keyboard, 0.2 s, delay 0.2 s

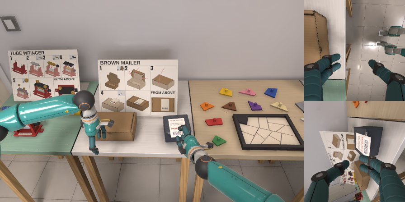R 83 697 612, -24 34 91, 2 94 -34, 22, tips 0 -20 145, 12 19 147, -12 19 146. L -255 716 591, 1 100 2, -7 2 -100, 64, tips 0 41 145, 12 -40 146, -12 -39 146. Base. Camera 840, -3 64 76, 100 5 0

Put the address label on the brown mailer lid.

R> d2 f26 w5 x1
